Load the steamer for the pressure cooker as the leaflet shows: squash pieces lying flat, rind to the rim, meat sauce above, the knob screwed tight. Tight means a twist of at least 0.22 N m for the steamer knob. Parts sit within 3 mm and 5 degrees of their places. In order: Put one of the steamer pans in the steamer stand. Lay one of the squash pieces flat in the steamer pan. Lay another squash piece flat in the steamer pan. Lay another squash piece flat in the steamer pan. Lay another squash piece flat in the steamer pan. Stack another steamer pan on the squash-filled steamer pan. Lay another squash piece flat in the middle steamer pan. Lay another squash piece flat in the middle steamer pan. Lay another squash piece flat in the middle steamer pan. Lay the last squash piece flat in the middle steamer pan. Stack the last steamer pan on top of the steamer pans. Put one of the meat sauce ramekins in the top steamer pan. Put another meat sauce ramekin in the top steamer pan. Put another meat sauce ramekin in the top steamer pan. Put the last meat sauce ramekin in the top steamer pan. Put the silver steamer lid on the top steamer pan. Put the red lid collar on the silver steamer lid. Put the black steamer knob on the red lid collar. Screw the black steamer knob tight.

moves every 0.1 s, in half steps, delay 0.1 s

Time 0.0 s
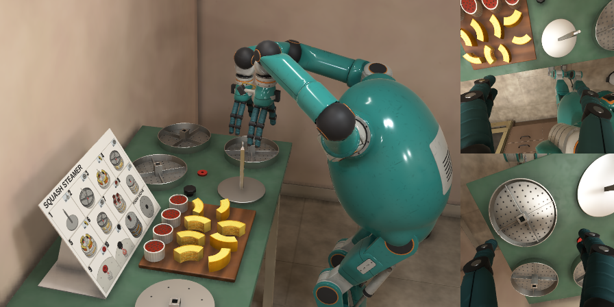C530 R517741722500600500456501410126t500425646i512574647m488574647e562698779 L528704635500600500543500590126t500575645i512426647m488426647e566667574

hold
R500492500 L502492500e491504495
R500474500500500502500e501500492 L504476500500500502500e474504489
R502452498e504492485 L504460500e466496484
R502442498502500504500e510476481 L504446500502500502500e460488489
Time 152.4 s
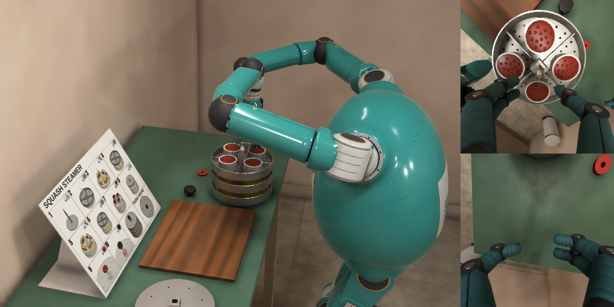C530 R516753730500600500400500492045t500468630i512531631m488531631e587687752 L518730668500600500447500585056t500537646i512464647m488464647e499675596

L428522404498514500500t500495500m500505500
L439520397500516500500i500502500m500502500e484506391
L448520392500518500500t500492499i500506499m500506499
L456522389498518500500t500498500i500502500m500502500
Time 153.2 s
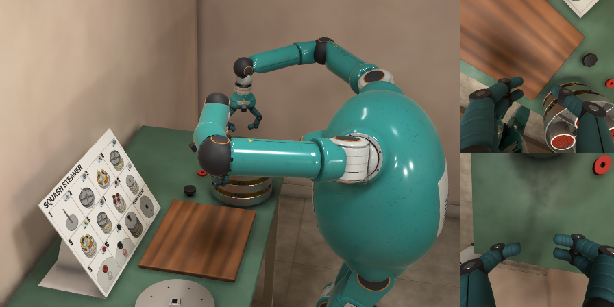C530 R516753730500600500400500492045t500468630i512531631m488531631e587687752 L493739624500600500468500595045t500531645i512470646m488470647e495679549

L469522383498518500500
L471522383500518500500
L473520382500518500500e559486410
L473520382498520500500
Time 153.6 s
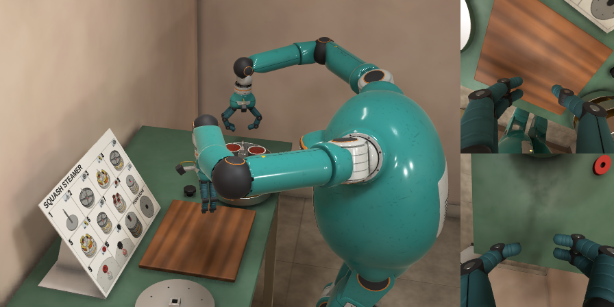C530 R516753730500600500400500492045t500468630i512531631m488531631e587687752 L485744598500600500481500598046t500532645i512469646m488469647e504680526

L473522382498520500500
L473524382500518500500
L473522380500518500500
L473522380498518500500
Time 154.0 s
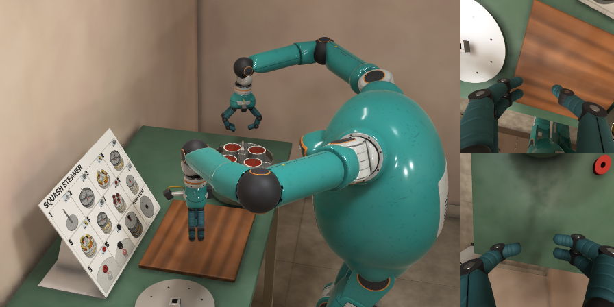C530 R516753730500600500400500492045t500468630i512531631m488531631e587687752 L479749573500600500495500600046t500532645i512469646m488469647e518677510

L473524382498516500500
L474524386500512500500
L477522396500508502500
L481522410498506502500
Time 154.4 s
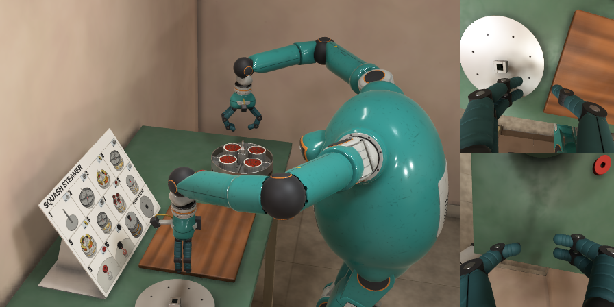C530 R516753730500600500400500492045t500468630i512531631m488531631e587687752 L473754548500600500506500600046t500532645i512469646m488469647e528674502

L483522428
L487524447
L494520470
L499516490
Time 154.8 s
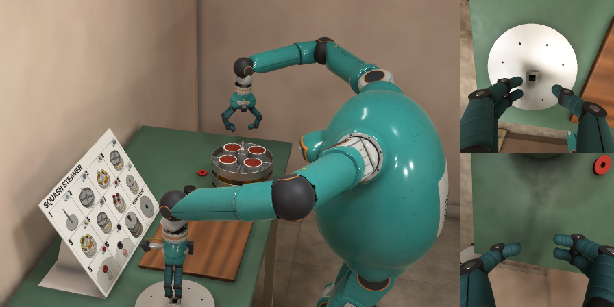C530 R516753730500600500400500492045t500468630i512531631m488531631e587687752 L469759532500600500509500600046t500532645i512469646m488469647e532673500

L498510500
hold
L500502500
hold
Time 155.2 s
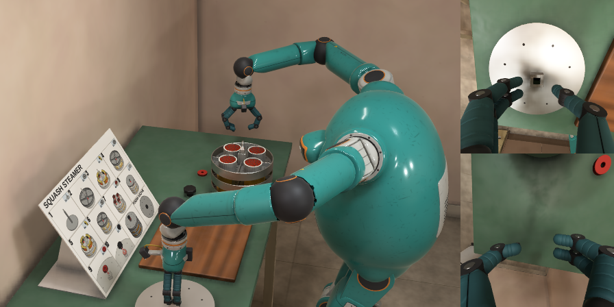C530 R516753730500600500400500492045t500468630i512531631m488531631e587687752 L469761530499600500509500600046t500532645i512469646m488469647e531674500

hold
hold
L498512500t500496500i500505500m500506499
L496526499502500498500
L498532498t500496500m500505500
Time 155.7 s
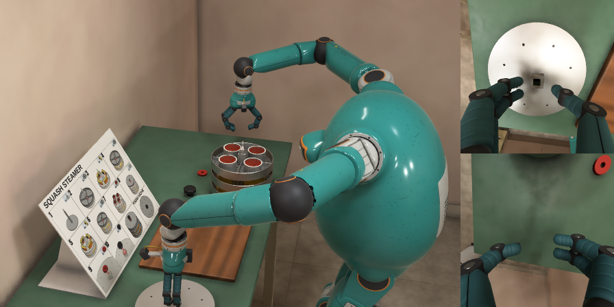C530 R516753730500600500400500492045t500468630i512531631m488531631e587687752 L469763530500600500509500600042t500530645i512471646m488472647e531675500

L500530500t500496500i500504500m500504500
L500522500t500496500i500504500m500504500
L500512500t500496500i500504500m500505500
Lt500496500i500504500m500505500
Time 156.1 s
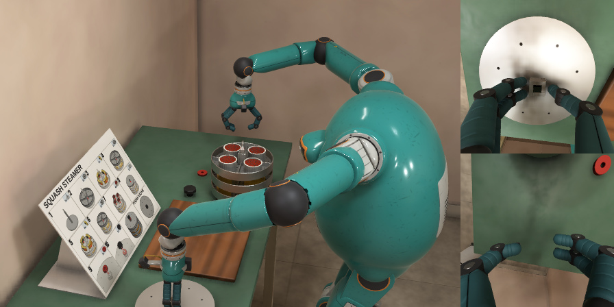C530 R516753730500600500400500492045t500468630i512531631m488531631e587687752 L469769530500600500509499600032t500525645i512476646m488477646e529677501

Lt500496500i500504500m500504500
L500500502t500496500i500504500m500505500
Lt500496500i500504500m500499500
Lt500501500i500504500m500499500
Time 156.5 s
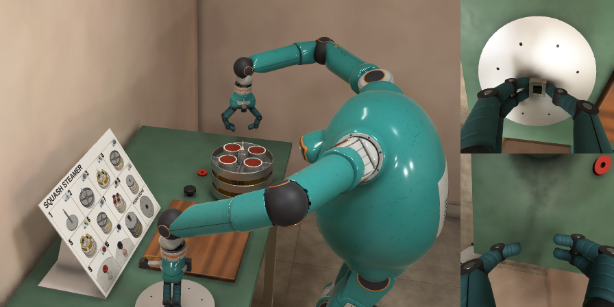C530 R516753730500600500400500492045t500468630i512531631m488531631e587687752 L469769530500600500509500600024t500521645i512480646m488481647e529677501

Lt500495498i500503499m500505498
Lt500485494i500511496m500513496
Lt500476490i500518493m500520493
L500500500t500475488i500519492m500520492
Li500519492m500520492
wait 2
L500486500
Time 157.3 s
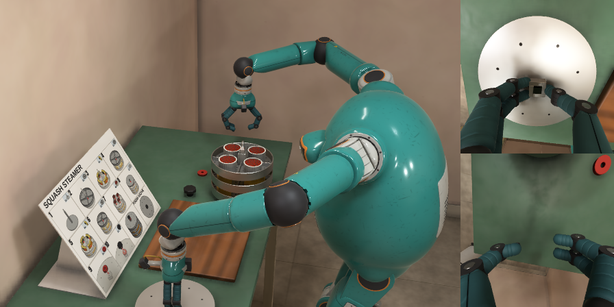C530 R516753730500600500400500492045t500468630i512531631m488531631e587687752 L469769530500600500509500600020t500519644i512482646m488482646e529678501

L503472506
L510458531
L519450558
L525446586500502500500
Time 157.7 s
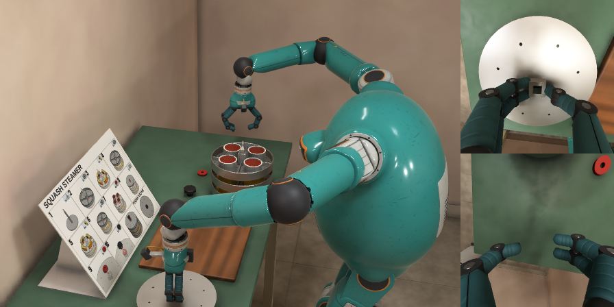C530 R516753730500600500400500492045t500468630i512531631m488531631e587687752 L470763535500600500509499600020t500519644i512482646m488482646e530676500

L531446603e483488512
L536448612500502500500
L536448612500504500500
L536450614
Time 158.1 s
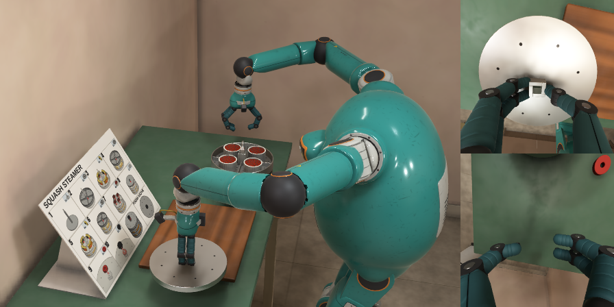C530 R516753730500600500400500492045t500468630i512531631m488531631e587687752 L477751556500600500510500599020t500519644i512482646m488482646e528673503

L536450612502504498500
L536452614
L536454612500504500500e441500558
L536452614500504500500e436498572
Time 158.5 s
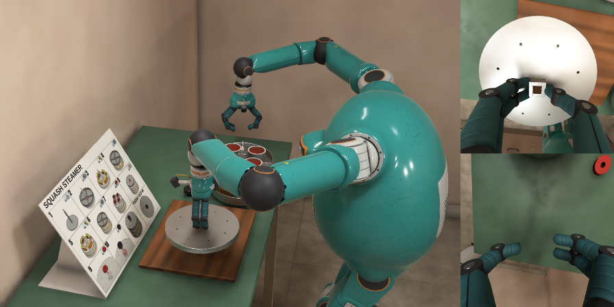C530 R516753730500600500400500492045t500468630i512531631m488531631e587687752 L486741581500600500513500599020t500519644i512482646m488482646e517675511

L536452614500504500500e437496580
L536452614e442490588
L536454614500504500500
L536454614
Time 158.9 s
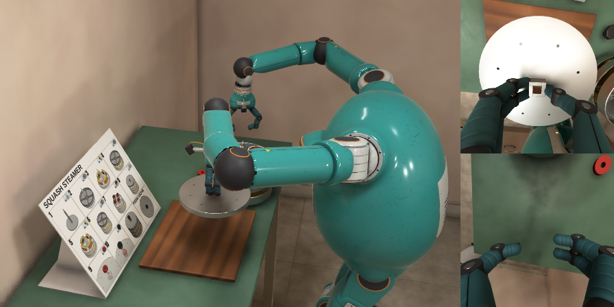C530 R516753730500600500400500492045t500468630i512531631m488531631e587687752 L494731605499600499516501599020t500519644i512482646m488482646e504674529

L536456614502504500500
L536456614502504500500
L536458614500504500500
L537460616e495472620
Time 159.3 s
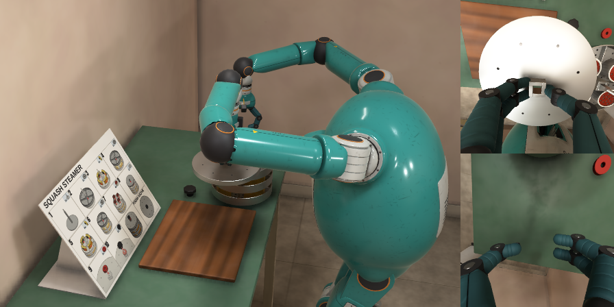C530 R516753730500600500400500492045t500468630i512531631m488531631e587687752 L502721630499600500519500598020t500519644i512482646m488482646e496671553

L537462616502502500500e505470618
L536468610502502502500
L533480601
L527494585500502502500
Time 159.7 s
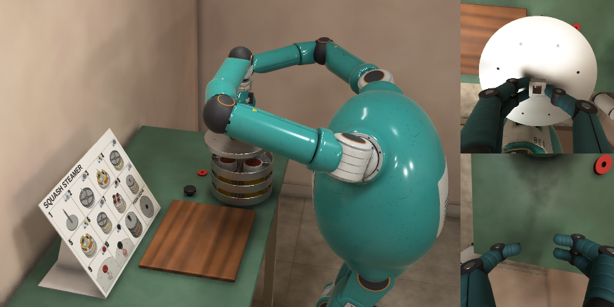C530 R516753730500600500400500492045t500468630i512531631m488531631e587687752 L511714655499600499520501598020t500519644i512482646m488482646e497666579

L520512566
L513534539
L504544516502500500500
L500538504
